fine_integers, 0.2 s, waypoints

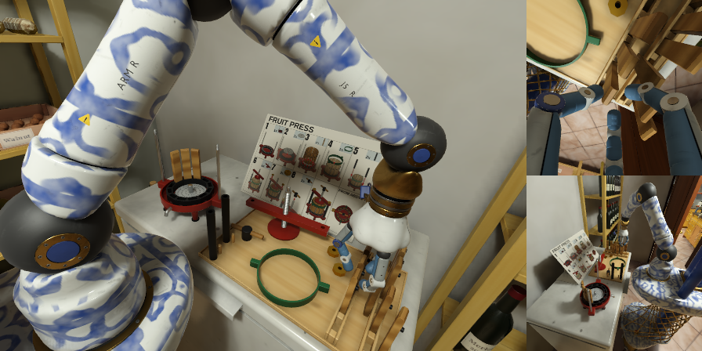R 371 -320 148, 0 1 -100, 0 -100 -1, 30, tips 0 -23 146, 20 11 147, -20 11 147. Base. Camera 9 -330 514, 72 48 -50, 58 -81 5
37125,-32048,14766,-31361,-27,-36,2958,0,-2285,14641,1985,1115,14681,-1984,1114,14663,0,0,0

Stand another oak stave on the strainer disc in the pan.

37159,-32033,13449,-31351,-234,-72,937,0,-1368,14641,1262,701,14634,-1265,699,14616,-2,-4,1
